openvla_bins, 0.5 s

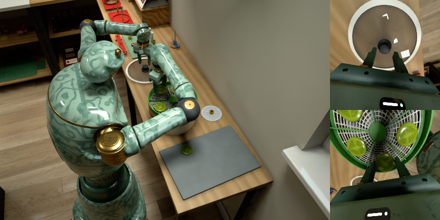R -23 -105 1335, -1 66 75, -57 61 -55, 53. L -120 -284 1648, 0 67 75, -96 -21 20, 46. Base. Camera 1107, 0 -67 -75

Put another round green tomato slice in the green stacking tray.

126 135 141 128 128 128 123 128 128 128 128 128 128 108 128 128 128
